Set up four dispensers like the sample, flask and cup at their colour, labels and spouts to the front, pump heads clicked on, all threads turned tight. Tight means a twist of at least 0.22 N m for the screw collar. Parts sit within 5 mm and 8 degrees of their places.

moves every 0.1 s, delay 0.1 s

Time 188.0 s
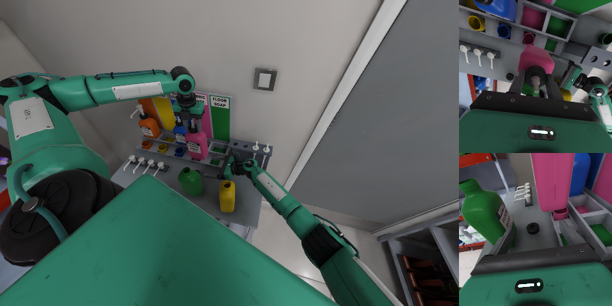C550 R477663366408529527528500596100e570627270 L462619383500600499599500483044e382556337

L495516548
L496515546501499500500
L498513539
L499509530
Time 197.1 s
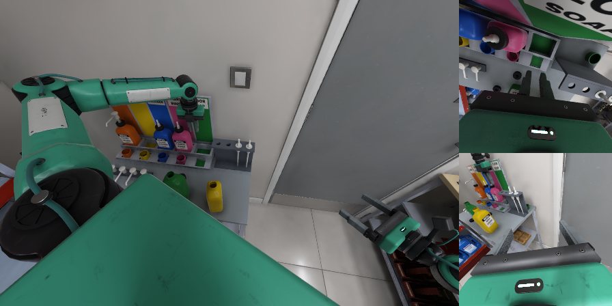C550 R600623302455530584588501547100e648586167 L462631393495600501600505498018e388558344

Re501501501 L553505497500502507500e554498534
L554505500500502506500e557499531
L553504502501502506500
L554504503501502506500
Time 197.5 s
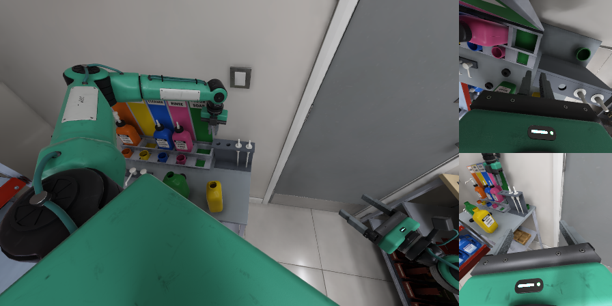C550 R600623302455530584589501547100e648586167 L484633392485599501599515495018e409557357

L553505503501502506500
L553505504501502507500
L553504505501502507500e568503511
L554504505501502505500e566502506
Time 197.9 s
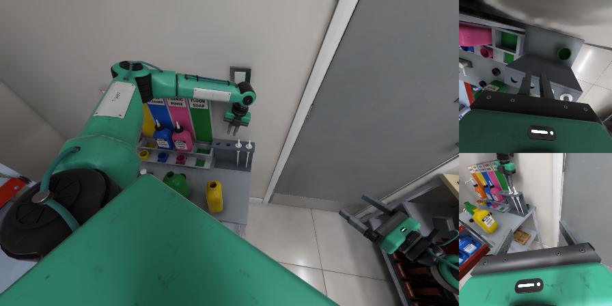C550 R600623302455530584588501547100e648586167 L506635394475597502597525493018e434558366

L553506504
L550512504
L545520504500500500500
L534531503
